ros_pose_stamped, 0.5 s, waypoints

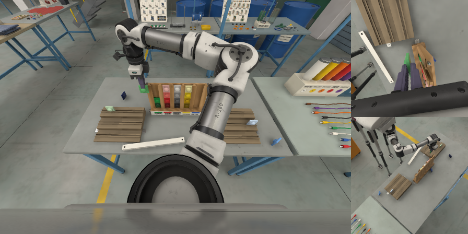R 709 162 265, 0 1 -100, 100 -1 0, 7. Base. Head 0 54. Camera 243 0 645, 58 0 -81, 0 -100 0
pose: {position: {x: 0.7086, y: 0.1619, z: 0.2648}, orientation: {x: -0.712, y: -0.702, z: -0.001, w: 0.002}}
gripper: {position: 0.0070}
base: {forward: 0.0000, left: 0.0000, turn_left: 0.000}
head: {pan: 0.001, tilt: 0.950}

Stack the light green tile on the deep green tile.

pose: {position: {x: 0.7541, y: 0.1137, z: 0.2926}, orientation: {x: -0.710, y: -0.704, z: -0.003, w: 0.001}}
gripper: {position: 0.0000}
base: {forward: -0.0001, left: 0.0001, turn_left: 0.000}
